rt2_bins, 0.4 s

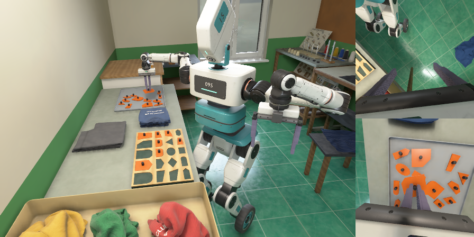R -24 -734 880, -1 -1 -100, 73 -69 0, 13. L 320 430 1015, 0 0 -100, -35 94 0, 128. Base. Camera 1079 702 1529, -62 -63 -46, -70 72 -4

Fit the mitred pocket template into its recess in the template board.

0 197 182 135 127 127 120 242 128 128 128 128 128 128 0 128 128 128
